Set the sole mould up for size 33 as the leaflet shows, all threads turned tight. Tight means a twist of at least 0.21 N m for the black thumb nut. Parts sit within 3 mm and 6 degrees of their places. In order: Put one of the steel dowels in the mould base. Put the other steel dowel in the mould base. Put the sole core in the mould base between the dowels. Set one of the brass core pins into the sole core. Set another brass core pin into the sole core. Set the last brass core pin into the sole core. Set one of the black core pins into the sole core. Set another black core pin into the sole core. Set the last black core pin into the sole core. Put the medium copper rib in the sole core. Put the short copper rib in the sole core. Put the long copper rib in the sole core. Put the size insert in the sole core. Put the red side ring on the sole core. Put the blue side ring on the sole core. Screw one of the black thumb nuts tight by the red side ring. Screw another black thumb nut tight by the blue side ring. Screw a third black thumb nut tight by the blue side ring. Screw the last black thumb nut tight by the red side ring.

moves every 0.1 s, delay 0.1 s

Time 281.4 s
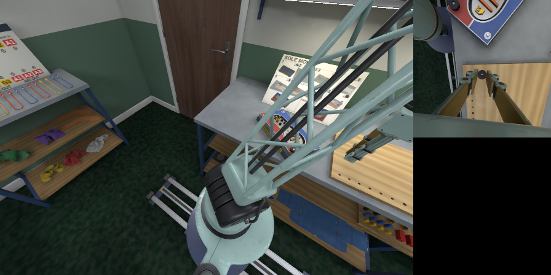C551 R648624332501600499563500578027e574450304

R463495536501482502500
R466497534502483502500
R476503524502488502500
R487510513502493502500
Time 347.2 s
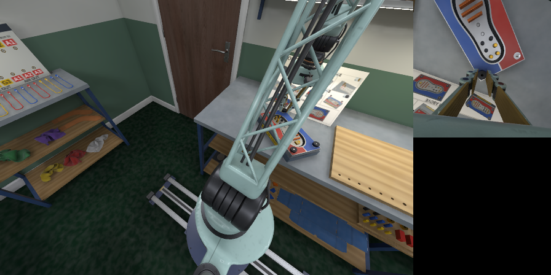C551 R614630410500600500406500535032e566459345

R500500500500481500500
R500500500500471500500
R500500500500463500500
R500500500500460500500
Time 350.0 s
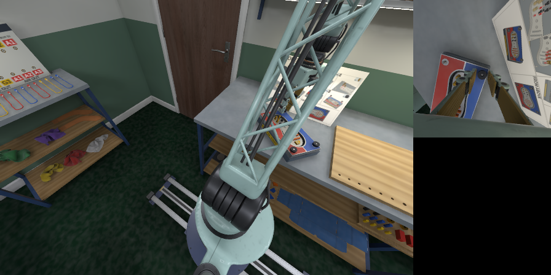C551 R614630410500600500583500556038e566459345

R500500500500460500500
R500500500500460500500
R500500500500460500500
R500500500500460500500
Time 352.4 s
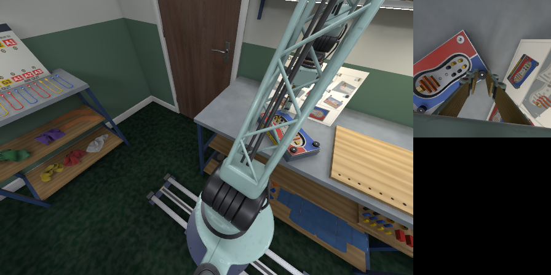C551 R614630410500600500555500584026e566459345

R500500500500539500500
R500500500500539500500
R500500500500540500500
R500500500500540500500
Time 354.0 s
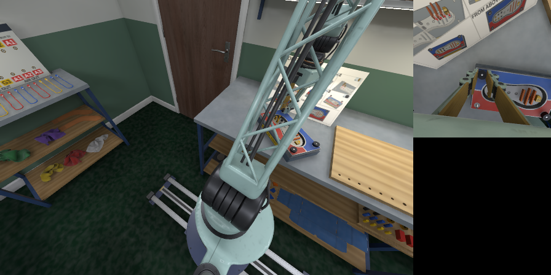C551 R614630410500600500512500401026e566459345

R500500500500539500500
R500500500500540500500
R500500500500540500500
R500500500500540500500
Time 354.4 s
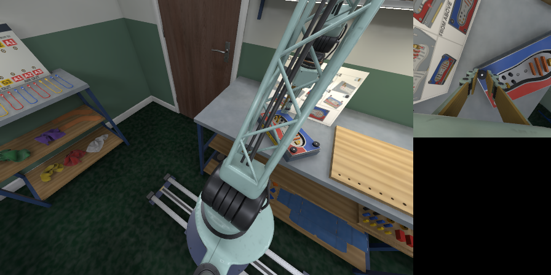C551 R614630410500600500453500412026e566459345

R500500500500539500500
R500500500500539500500
R500500500500540500500
R500500500500540500500
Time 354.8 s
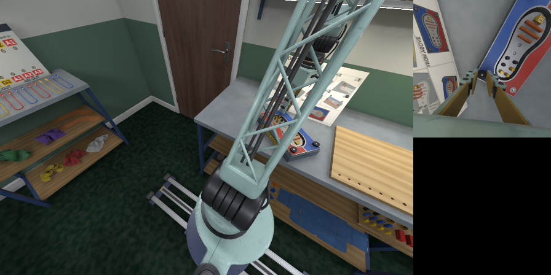C551 R614630410500600500411500454026e566459345

R500500500500539500500
R500500500500539500500
R500500500500540500500
R500500500500534500500
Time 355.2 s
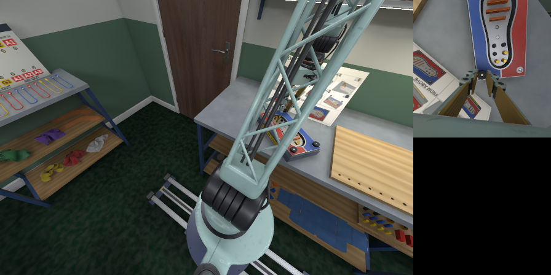C551 R614630410500600500401500513026e566459345

R500500500500518500500
hold
hold
R500500500500498500512
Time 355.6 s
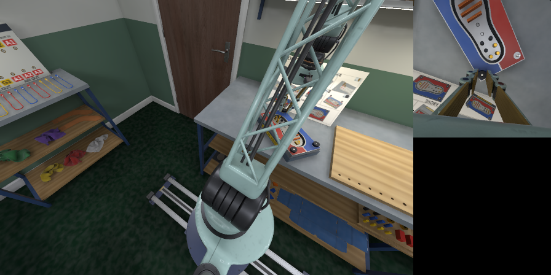C551 R614630410500600500407500536026e566459345

R500500500500495500500
R500500500500488500500
R500500500500481500500
R500500500500471500500
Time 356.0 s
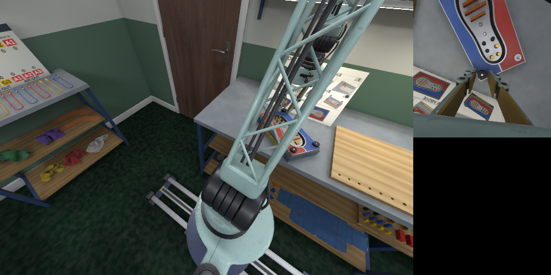C551 R614630410500600500402500519038e566459345

R500500500500463500500
R500500500500460500500
R500500500500460500500
R500500500500460500500
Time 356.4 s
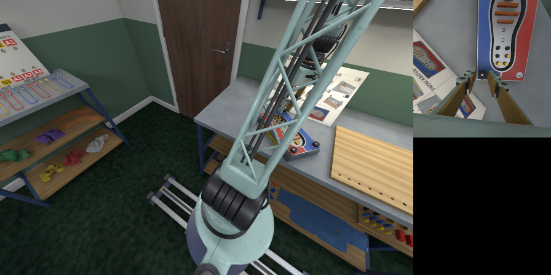C551 R614630410500600500405500469038e566459345

R500500500500459500500
R500500500500460500500
R500500500500460500500
R500500500500460500500
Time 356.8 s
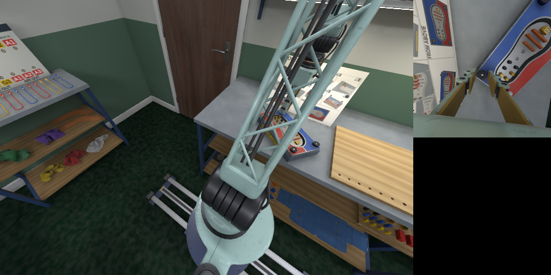C551 R614630410500600500441500419038e566459345

R500500500500459500500
R500500500500459500500
R500500500500460500500
R500500500500460500500
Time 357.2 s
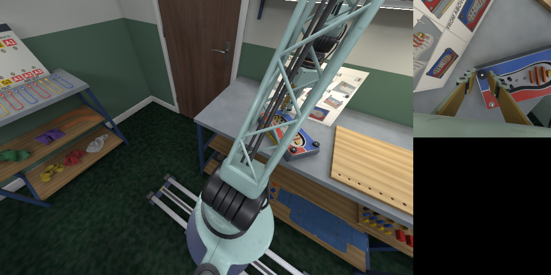C551 R614630410500600500499500400038e566459345

R500500500500460500500
R500500500500460500500
R500500500500459500500
R500500500500459500500
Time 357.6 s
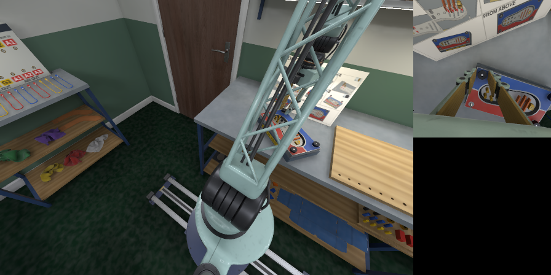C551 R614630410500600500557500418038e566459345

R500500500500460500500
R500500500500460500500
R500500500500460500500
R500500500500460500500
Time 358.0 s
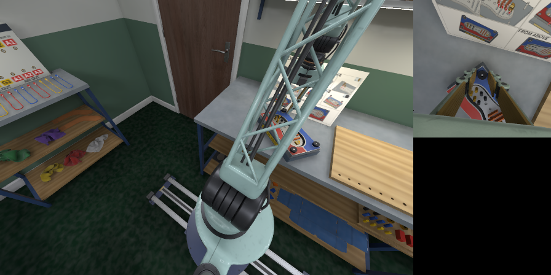C551 R614630410500600500594501467038e566459345

R500500499500460499500
R500500499500459499500
R500499500500459500500
R501500501500460500500
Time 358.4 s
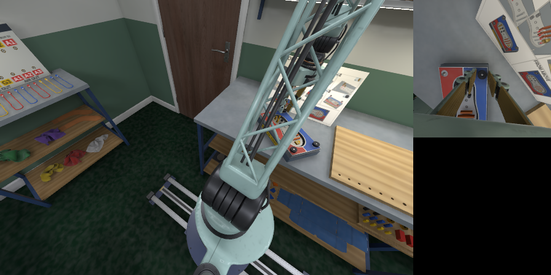C551 R614630410500600500596500529038e566459345

R500500500500460500500
R500500500500460500500
R500500500500460500500
R500500500500460500500
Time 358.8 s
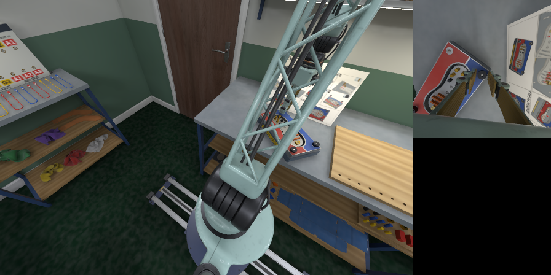C551 R614630410500600500561500579038e566459345

R500500500500460500500
R500500500500459500500
R500500500500459500500
R500500500500460500500
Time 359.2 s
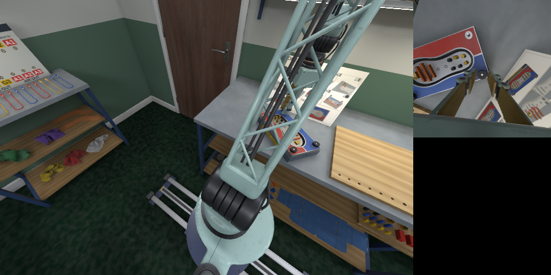C551 R614630410500600500504500600038e566459345

R500500500500460500500
R500500500500459500500
R500500500500466500500
R500500500500482500500
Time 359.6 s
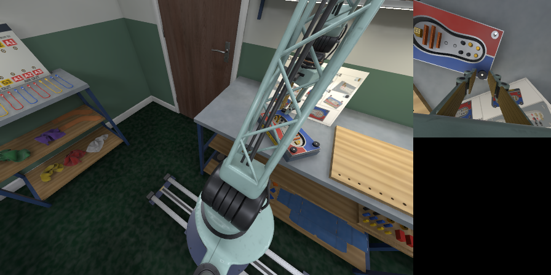C551 R614630410500600500445500584038e566459345

hold
hold
R500500500500506500462
R500500500500513500500
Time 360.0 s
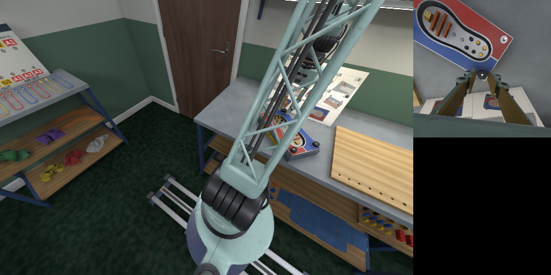C551 R614630410500600500439500579038e566459345

R500500500500519500500
R500500500500525500500
R500500500500532500500
R500500500500537500500
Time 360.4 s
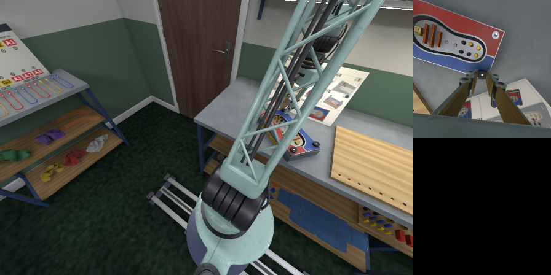C551 R614630410500600500468500595026e566459345

R500500500500539500500
R500500500500540500500
R500500500500540500500
R500500500500539500500
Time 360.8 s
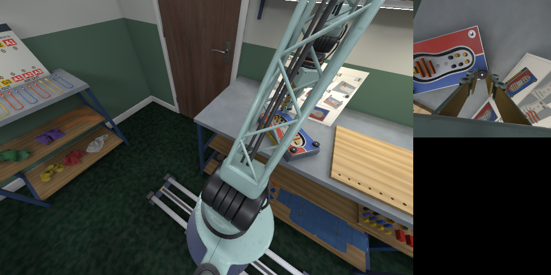C551 R614630410500600500527500596026e566459345

R500500500500539500500
R500500500500540500500
R500500500500540500500
R500500500500540500500
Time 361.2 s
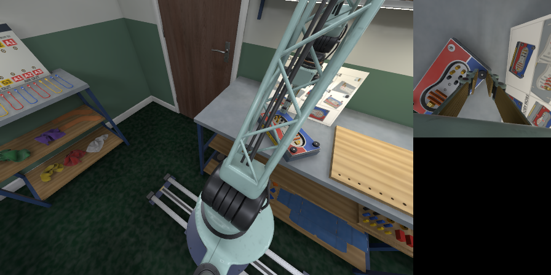C551 R614630410500600500577500563026e566459345

R500500500500539500500
R500500500500539500500
R500500500500540500500
R500500500500540500500
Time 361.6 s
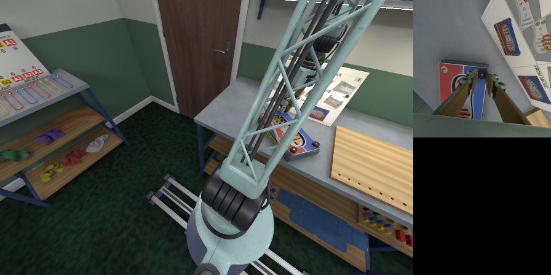C551 R614630410500600500600500508026e566459345

R500500500500540500500
R500500500500540500500
R500500500500539500500
R500500500500539500500
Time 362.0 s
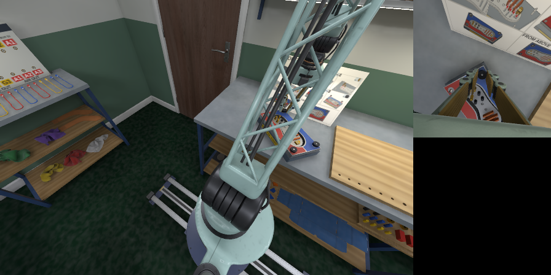C551 R614630410500600500586500449026e566459345

R500500500500540500500
R500500500500540500500
R501500500500540500500
R501500500500540500500
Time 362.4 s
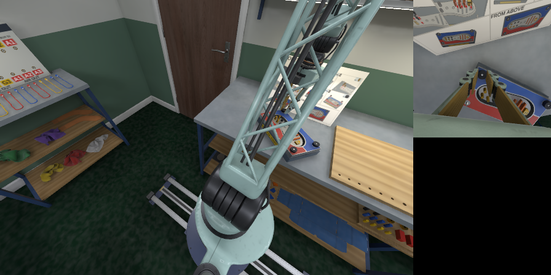C551 R614630410500600500541500409026e566459345

R501500500500540500500
R500500500500539500500
R500500500500539500500
R501500500500540500500
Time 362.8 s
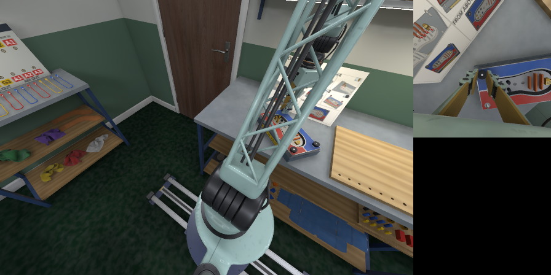C551 R613630410500600500482500402026e566459345

R501500500500540500500
R501500500500540500500
R500500500500540500500
R500500500500539500500
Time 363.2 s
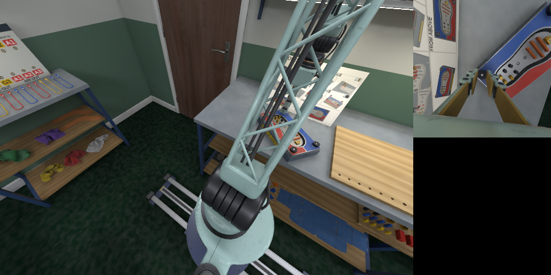C551 R614630410500600500428500430026e566459345

R501500500500539500500
R501500500500540500500
R500500500500540500500
R500500500500540500500
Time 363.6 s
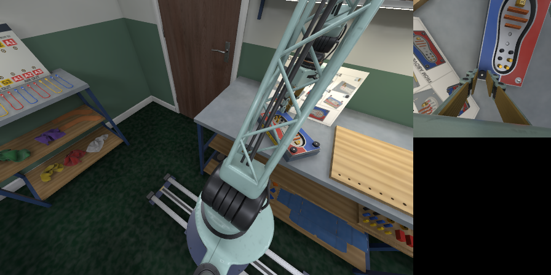C551 R614630410500600500401500484026e566459345

R500500500500539500500
R500500500500533500500
R500500500500518500500
hold
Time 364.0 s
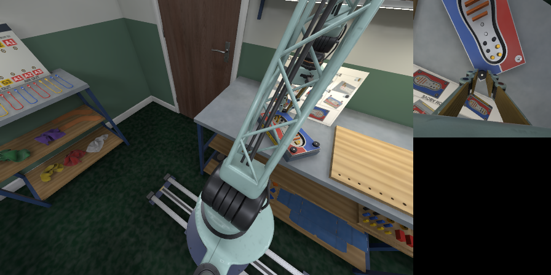C551 R614630410500600500407500536026e566459345

hold
R500500500500498500512
R500500500500495500500
R500500500500489500500
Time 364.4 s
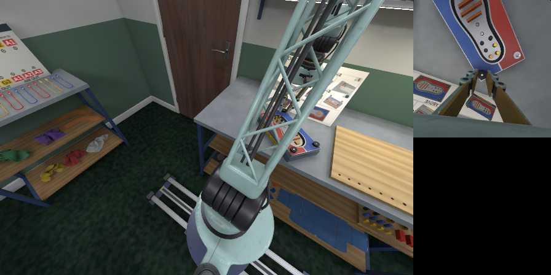C551 R614630410500600500406500535026e566459345

R500500500500481500500
R500500500500471500500
R500500500500463500500
R500500500500460500500
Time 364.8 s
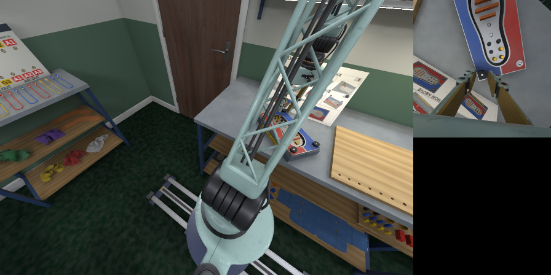C551 R614630410500600500400500500038e566459345

R500500500500460500500
R500500500500460500500
R500500499500460500500
R500500499500460500500
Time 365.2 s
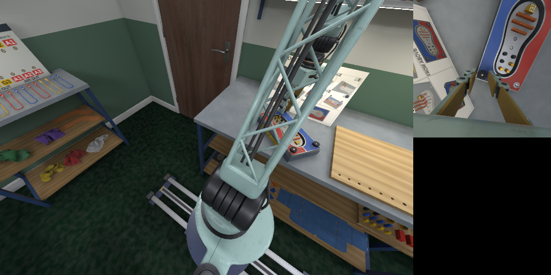C551 R614630410500600500418500442038e566459345

R500500500500460500500
R500500501500460500500
R500500500500460500500
R500500500500460500500
